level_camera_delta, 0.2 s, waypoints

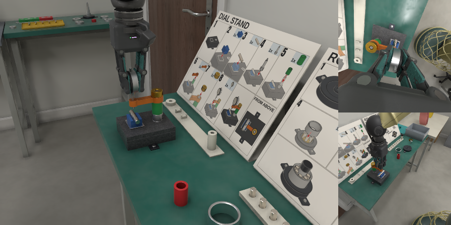R -93 302 712, -2 100 -1, -93 -2 -38, 21. Camera 460, 0 48 88, 100 1 0

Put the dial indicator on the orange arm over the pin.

R500510500500500500490
